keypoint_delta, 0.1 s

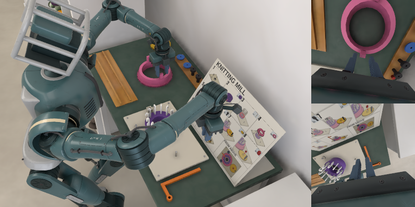R 175 921 678, 0 100 0, 29 0 -96, 14. L 28 1060 1149, 1 100 0, 90 0 43, 36. Base. Camera 1143, 0 74 67, 100 0 0

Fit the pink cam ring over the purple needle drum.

L499518498500500502500500501 B500500500
